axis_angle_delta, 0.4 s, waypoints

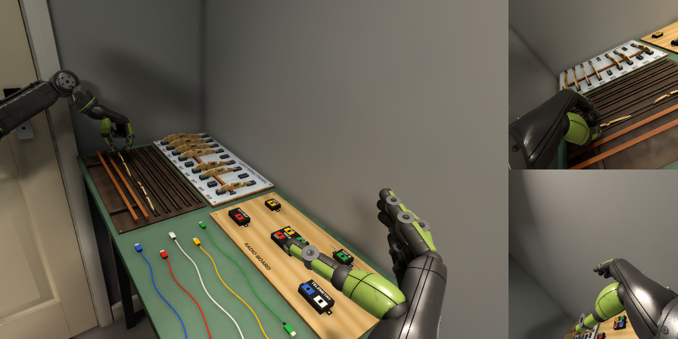R 416 -275 288, 19 98 7, 94 -20 26, 96, tips 15 -12 123, 21 106 124, 4 106 125, -13 107 122, -28 104 102. L 402 489 50, -1 -29 -96, -100 3 0, 12, tips 15 -33 124, 24 -60 126, 6 -61 125, -10 -40 66, -21 -39 59. Base. Camera 174 -407 484, 57 67 -49, 79 -61 9

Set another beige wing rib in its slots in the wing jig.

right position: 0.0 0.0 0.0
left position: 0.0 0.0 -3.1; rotation: 0.47 0.69 -0.55 0.3; gripper: 1.3; thumb: 0.0 0.0 0.0; middle: 0.0 0.1 0.0; ring: 0.0 0.0 -0.1; little: 0.0 0.0 0.0
base: 0.0 0.0 0.0
